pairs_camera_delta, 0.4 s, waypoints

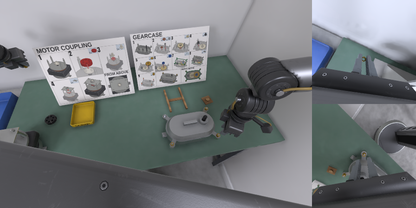R 277 103 582, 0 54 84, -41 77 -49, 20. L -650 -194 705, -20 4 98, 92 -35 20, 12. Base. Head 11 57. Camera 677, 0 -54 -84

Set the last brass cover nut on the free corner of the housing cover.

R: position x=+0 y=+0 z=+0 | L: position x=+139 y=+21 z=-69 rotation rx=-0.8 ry=+4.7 rz=+6.5 grip=-12 | base forward=+0 left=+0 turn_left=+0.0
